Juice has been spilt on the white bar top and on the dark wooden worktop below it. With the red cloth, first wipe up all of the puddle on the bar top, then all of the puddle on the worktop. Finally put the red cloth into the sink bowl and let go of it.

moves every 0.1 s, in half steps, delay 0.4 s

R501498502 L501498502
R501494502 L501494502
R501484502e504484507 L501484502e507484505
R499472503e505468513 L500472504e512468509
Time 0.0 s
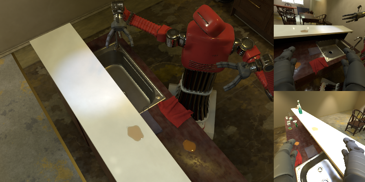C557 R464818533503540408400501497126t518426647i518574647m482574647r482426647e474861635 L607828478408539493487486598126t518574647i518426647m482426647r482574647e699877482

R501460506e506458515 L501460506e513458511
R501452506e502454508 L500452504e508452509
R500444500e499448503 L500444500e505444509
R499444498e499446503 L500442500e505444509
R501452502e501454506 L501452502e507452508
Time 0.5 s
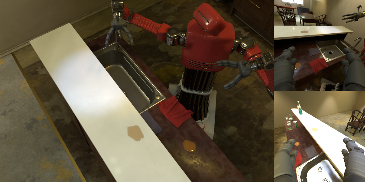C557 R464814534503540408400501497126t518426647i518574647m482574647r482426647e474857635 L608824479408539493487486598126t518574647i518426647m482426647r482574647e700873483

R501460502e502460508 L501460502e507460508
R500458500e501460506 L500460500e504460507
R500456500e500460504 L500458500e504460507
R501454502e500458504 L500454500e504456507
R501456502e501456506 L501456502e504458507
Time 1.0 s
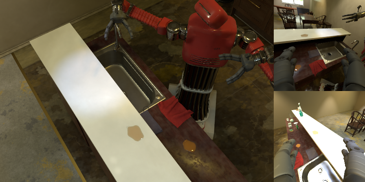C557 R465801534503540408400501497126t518426647i518574647m482574647r482426647e474844636 L607810479408539493487486598126t518574647i518426647m482426647r482574647e702859485

R500454500e501454506 L501454502e504456507
R500454500e501452506 L500454500e504454507
R500452500e501452506 L499454498e504454507
R501454502e501454506 L500456500e503456505
R500452500e503452505 L501452502e505454504
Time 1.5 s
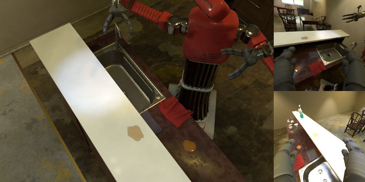C557 R465790534503540408400501497126t518426647i518574647m482574647r482426647e474832637 L608799479408539493487486598126t518574647i518426647m482426647r482574647e703847487

R500462500e503460505 L500460500e505462504
R500468500e502466508 L500466500e505466504
R500472500e506466515 L500474500e509472507
Re507474512 L501484502e509482507
R501494502
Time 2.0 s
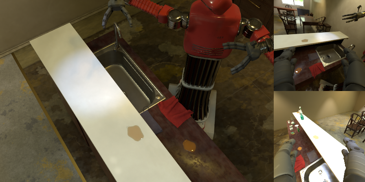C557 R464777534503540408400501497126t518426647i518574647m482574647r482426647e474818638 L607787478408539493487486598126t518574647i518426647m482426647r482574647e704834488

hold
hold
hold
L501496502
R505502497
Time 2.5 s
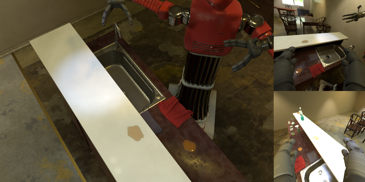C557 R465774534503540408400501497126t518426647i518574647m482574647r482426647e475811641 L608783478408539493487486598126t518574647i518426647m482426647r482574647e705828490

R509516488503500501500
R517534474505498501500t500501500i500499500m500499500r500501500
R526552461507496500500t500505502i500492503m500492503r500508503
R534566452507496500500t500501500i500499500m500499500r500501500
R537572448508496502500t500501500i500498500m500498500r500502500
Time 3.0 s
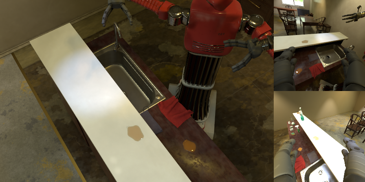C557 R465775533503540408400501497126t518426647i518574647m482574647r482426647e475811641 L607783478408539493487486598126t518574647i518426647m482426647r482574647e705828490

R539574447510496501500t500508502i500488503m500488503r500512503
R539574447510496501500t500500499i500501499m500501499r500499499
R539574447510496501500t500501499i500501498m500501498r500499498
R541576448510496501500t500501500i500499500m500499500r500501500
R542576450508496502500t500512502i500482503m500482503r500518503
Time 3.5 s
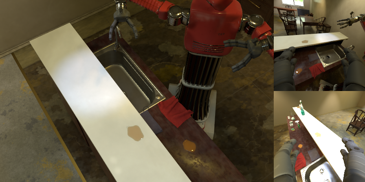C557 R473792521506547412400500493124t518429647i518570648m482570648r482430648e475811640 L607783478408539493487486598126t518574647i518426647m482426647r482574647e705828490

R542576452508496502500t500501499i500500499m500500499r500500499
R545578455511496503500t500500498i500502497m500502497r500498497
R546578457511496503500t500502499i500501499m500501499r500499499
R548580460510496501500t500499500i500503499m500503499r500497499
R549578464510496501500t500501500i500501500m500501500r500499500
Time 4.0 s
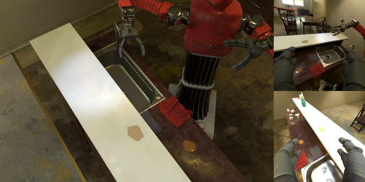C557 R484813506508554416401499490104t518438649i518558650m482558650r482442650e471810633 L607783478408539493487486598126t518574647i518426647m482426647r482574647e705828490

R551578465510496501500t500506501i500492501m500492501r500507501
R553578469510496501500t500502499i500501499m500501499r500499499
R554580470510496501500t500502499i500499499m500499499r500501499
R557582474511496503500t500500499i500499500m500499500r500501500
R557580478511496503500t500510501i500484501m500484501r500515501
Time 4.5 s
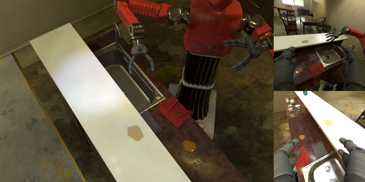C557 R497836495510563423401499486109t518437647i518563647m482563647r482437647e466814619 L607783478408539493487486598126t518574647i518426647m482426647r482574647e705828490

R561580481510496501500t500501500i500499499m500499499r500501499
R560578483510496501500t500501500i500500499m500500499r500501499e504546432
R561578485510496501500t500501500i500498500m500498500r500502500
R563578489508496502500t500499500i500500499m500500499r500500499
R562580491511496503500t500501500i500499500m500499500r500501500
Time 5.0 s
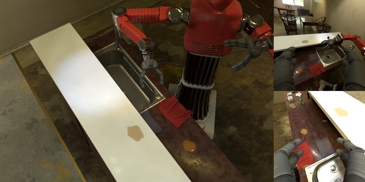C557 R512859487512570430402499482091t518445647i518552648m482552648r482447648e462826600 L607783478408539493487486598126t518574647i518426647m482426647r482574647e705828490

R564578495511496503500t500502500i500499500m500499500r500501500
R565576497510498501500t500508500i500491500m500491500r500509500
R566578498510496501500t500503500i500497500m500497500r500503500
R563576498508496502500t500502500i500497500m500497500r500504500
R562574499508496502500t500507500i500491500m500491500r500510500
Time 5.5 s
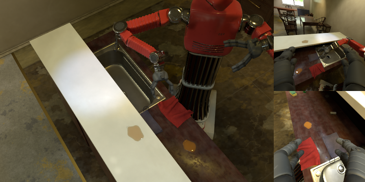C557 R529881484513577437402499478093t518445647i518554647m482554647r482446647e465840582 L607783478408539493487486598126t518574647i518426647m482426647r482574647e705828490

R557566499508496502500t500500499i500501500m500501500r500499500
R547552498507498500500t500500499i500499500m500499500r500501500
R532536500505498501500t500498500i500505500m500505500r500495500
R517520502
R508506502
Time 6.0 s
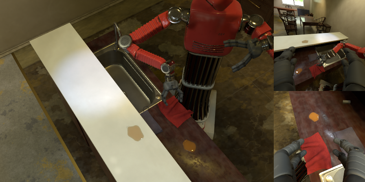C557 R546902483514582445403499475075t518453647i518545647m482545647r482456647e473856568 L607783478408539493487486598126t518574647i518426647m482426647r482574647e705828490

hold
hold
hold
hold
hold
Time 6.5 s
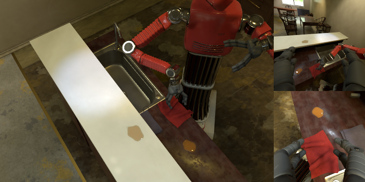C557 R553910483514584448404499473081t518451647i518549647m482549647r482452647e479863563 L607783478408539493487486598126t518574647i518426647m482426647r482574647e705828490

R498494501
hold
hold
hold
R499514503
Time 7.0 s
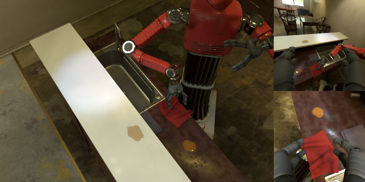C557 R553910483514584448404500473082t518451647i518549647m482549647r482451647e479863563 L607783478408539493487486598126t518574647i518426647m482426647r482574647e705828490

R499536503
R498558504502502499500
R495570503
R496572505
R498566504
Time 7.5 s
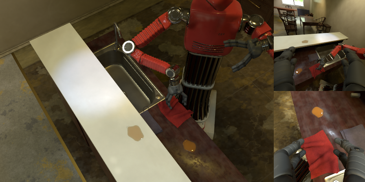C557 R552912483514584448404499473082t518451647i518549647m482549647r482451647e479863563 L607783478408539493487486598126t518574647i518426647m482426647r482574647e705828490

R498552504498502501500
R497534502
R499526503
R499524503
R501520502
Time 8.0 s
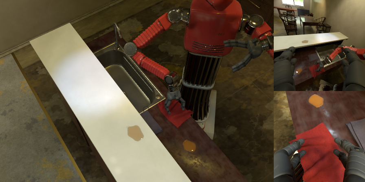C557 R551931483514584448403500474082t518451647i518549647m482549647r482451647e481870567 L607783478408539493487486598126t518574647i518426647m482426647r482574647e705828490

R500518500
R500510500
hold
hold
Rt500503500i500499500m500499500r500501500
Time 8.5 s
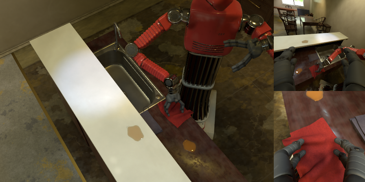C557 R551938483513584448403500475082t518451647i518549647m482549647r482451647e483873568 L607783478408539493487486598126t518574647i518426647m482426647r482574647e705828490

Rt500506500i500496500m500495500r500505500
Rt500509500i500492500m500492500r500508500
Rt500509500i500490500m500488500r500511500
Rt500509500i500489500m500488500r500512500
Rt500509500i500488500m500488500r500512500
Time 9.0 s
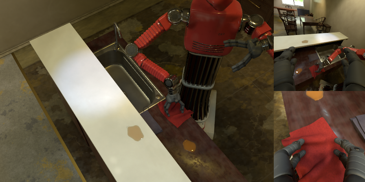C557 R551938483513584447403500475080t518453647i518549647m482549647r482452647e483874568 L607783478408539493487486598126t518574647i518426647m482426647r482574647e705828490

R499504503t500505500i500489500m500488500r500512500
Rt500505500i500495500m500489500r500511500
Rt500504500i500496500m500495500r500505500
Rm500495500r500505500
Rt500506499i500491498m500492499r500508499
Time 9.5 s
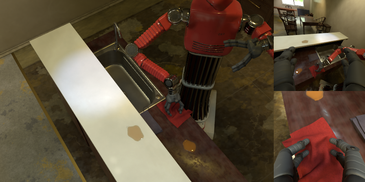C557 R551938483513584447403500475050t518467647i518533647m482538646r482463646e483874568 L607783478408539493487486598126t518574647i518426647m482426647r482574647e705828490

Rt500515496i500477493m500477494r500523494
Rt500523491i500467486m500466487r500534487
Rt500527487i500463480m500461481r500538481
Rt500522490i500473485m500470485r500529485
Ri500479489r500528486
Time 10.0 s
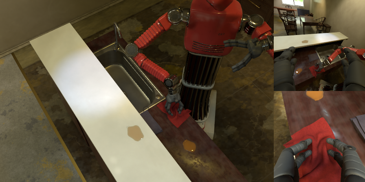C557 R551938483513584447403500475033t518475646i518524646m482529646r482472646e483874568 L607783478408539493487486598126t518574647i518426647m482426647r482574647e705828490

Rt500517492i500479488m500471485r500529485
Rt500517491i500478487m500469483r500531483
Rt500518490
R500496500t500519490i500477486r500532482
R500482500t500520489m500468481r500532481
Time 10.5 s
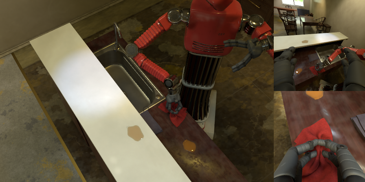C557 R551939483513584448403500475000t518493641i518501639m482511642r482489642e484874569 L607783478408539493487486598126t518574647i518426647m482426647r482574647e705828490

R500464500i500476485r500533481
R500444500t500521488i500475484m500467480r500533480e485474490
R499430498
R497426495t500522488m500466480
R493426492
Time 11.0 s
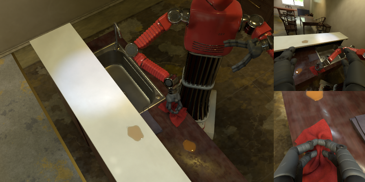C557 R551937483513584448403499475000t519492643i518501640m482511643r482489643e483873568 L607783478408539493487486598126t518574647i518426647m482426647r482574647e705828490

R489420485499502498500t500522487i500474483r500534479
R484414481499504498500t500496503i500508506m500506503r500494503
R481410476500504500500t500499503i500506506
R479406473500504500500i500504505
R479406473500506500500t500504501i500499502
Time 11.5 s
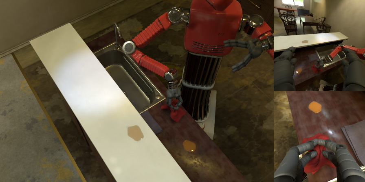C557 R550918482513584447403500475000t519492644i518501641m482511644r482489644e479866566 L607783478408539493487486598126t518574647i518426647m482426647r482574647e705828490

R480414474500506500500t500505500i500496500
R488446484t500506500i500495500
Rt500507499i500494499
R501496502t500506497i500492496m500495498r500505498
Rt500517491i500475486m500477491r500523491
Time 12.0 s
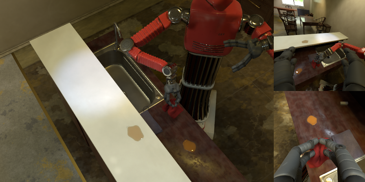C557 R544894475511584446402500480000t519492647i518506647m482517647r482483647e477856561 L607783478408539493487486598126t518574647i518426647m482426647r482574647e705828490

R501498502t500527483i500462473m500464480r500536480
Rt500531479i500458467m500463476r500537476
hold
Rr500535477
hold
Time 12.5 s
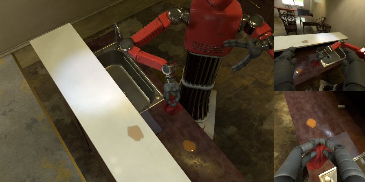C557 R543890473511584446402500481000t519495647i518505647m482512645r482489645e476854559 L607783478408539493487486598126t518574647i518426647m482426647r482574647e705828490

Rt500529480
hold
hold
hold
hold
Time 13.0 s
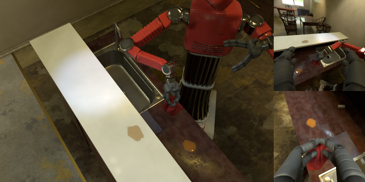C557 R543890473511584446402500481000t519496647i518505647m482512645r482490644e476854559 L607783478408539493487486598126t518574647i518426647m482426647r482574647e705828490

hold
hold
hold
hold
hold
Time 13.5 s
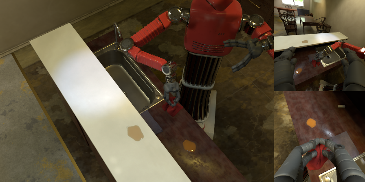C557 R543890473511584446402500481000t519496646i518505647m482512645r482490644e476854559 L607783478408539493487486598126t518574647i518426647m482426647r482574647e705828490

hold
hold
hold
hold
hold
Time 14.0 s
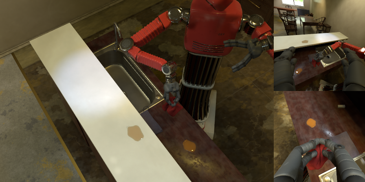C557 R543890473511584446402500481000t519496646i518505647m482512645r482490644e476854559 L607783478408539493487486598126t518574647i518426647m482426647r482574647e705828490

hold
hold
hold
hold
hold
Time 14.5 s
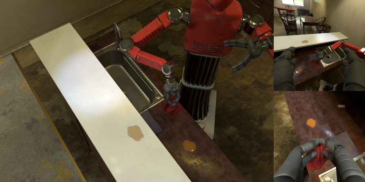C557 R543890473511584446402500481000t519496646i518505647m482512645r482490644e476854559 L607783478408539493487486598126t518574647i518426647m482426647r482574647e705828490

hold
hold
hold
R496482498
R490462492500502500500
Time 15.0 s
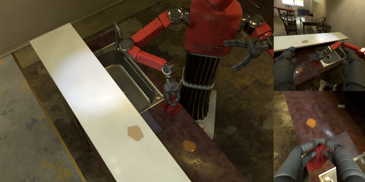C557 R543890473511584446402500481000t519496646i518505647m482512645r482490644e476854559 L607783478408539493487486598126t518574647i518426647m482426647r482574647e705828490

R486442485500504500500
R482430478500504500500
R476416470497504499500
R471414466497504499500
R466414462498506501500
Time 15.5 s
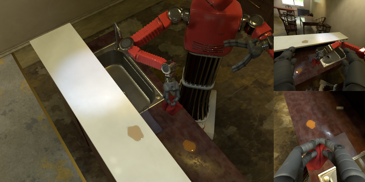C557 R542885472510584446402500481000t519496646i518505647m482512645r482490644e476852558 L607783478408539493487486598126t518574647i518426647m482426647r482574647e705828490

R466418457498506501500
R463420452497506499500
R458424448497508499500
R454430446497510499500
R455436443497508499500
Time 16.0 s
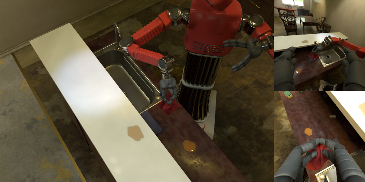C557 R534863462508583444401500486000t519496646i518505647m482512645r482490644e477843552 L607783478408539493487486598126t518574647i518426647m482426647r482574647e705828490

R459444445497508502500
R461452453497508502500
R471466466
R480476477497504499500
R492488491
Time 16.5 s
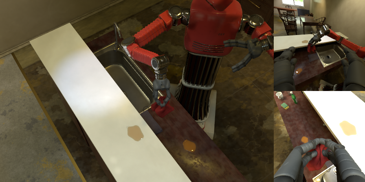C557 R522845447505582443400501493000t519496646i518505647m482512645r482490644e480835544 L607783478408539493487486598126t518574647i518426647m482426647r482574647e705828490

hold
hold
hold
hold
hold
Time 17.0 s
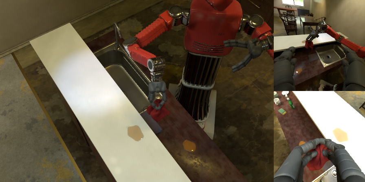C557 R516839440503581441400500496000t519496646i518505647m482512645r482490644e483830539 L607783478408539493487486598126t518574647i518426647m482426647r482574647e705828490

hold
hold
R484498489497502499500
R463500473494504501500
R443502455491508501500
